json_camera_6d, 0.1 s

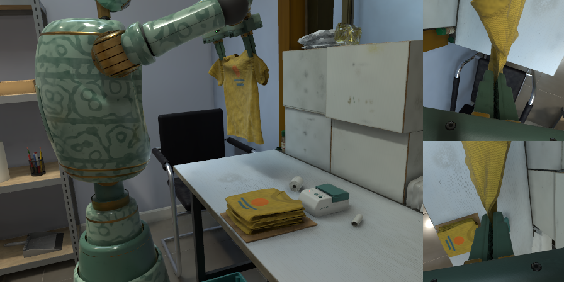R 142 -307 1188, 31 89 33, 88 -40 26, 2. L 47 -353 1427, 29 90 32, -89 38 -26, 3. Base. Camera 1228, -6 -97 -24
{"right": {"position": [0.142, -0.307, 1.188], "rotation": [-0.366, -0.209, 0.907, 0.879, -0.397, 0.263], "gripper": 0.002}, "left": {"position": [0.047, -0.353, 1.427], "rotation": [0.360, 0.210, -0.909, -0.886, 0.382, -0.263], "gripper": 0.003}, "base": [0.000, 0.000, 0.000]}

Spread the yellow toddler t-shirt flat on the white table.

{"right": {"position": [0.130, -0.277, 1.190], "rotation": [-0.367, -0.210, 0.906, 0.881, -0.391, 0.267], "gripper": 0.000}, "left": {"position": [0.034, -0.323, 1.428], "rotation": [0.358, 0.208, -0.910, -0.888, 0.377, -0.263], "gripper": 0.000}, "base": [0.000, 0.000, 0.000]}
